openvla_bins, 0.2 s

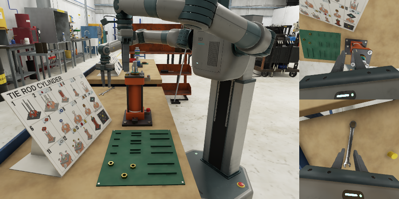R -322 -104 1465, -1 95 32, 96 10 -28, 34. L -108 -142 885, -1 95 33, -27 -32 91, 31. Base. Camera 430, 1 -94 -33

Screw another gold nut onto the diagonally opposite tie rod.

128 128 128 128 128 128 68 127 145 108 128 92 116 62 128 128 128
